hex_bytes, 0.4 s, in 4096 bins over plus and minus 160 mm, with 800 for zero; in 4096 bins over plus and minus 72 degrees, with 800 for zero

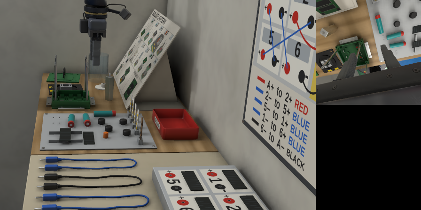R -163 316 1347, 0 100 0, 23 0 -97, 55. Base. Camera 1283, 2 31 95, 100 -7 0

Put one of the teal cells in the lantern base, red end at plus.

8D7A18B8780880B7D7B93800800800
